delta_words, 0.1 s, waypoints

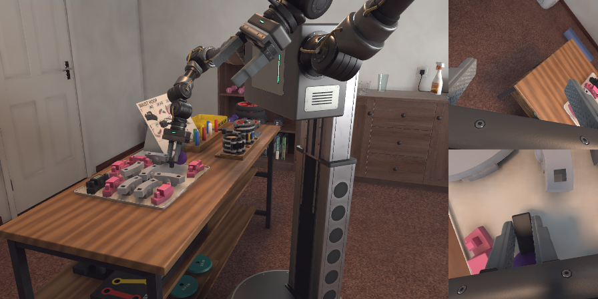R -219 520 1474, -17 92 -34, -90 0 44, 22. L 7 75 741, -74 66 -11, -33 -21 92, 110. Base. Camera 597, 0 31 95, 100 0 0

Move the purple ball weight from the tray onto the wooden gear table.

R right 28 up 26 near 33 ccw 6 close 22 L right 0 B500500500
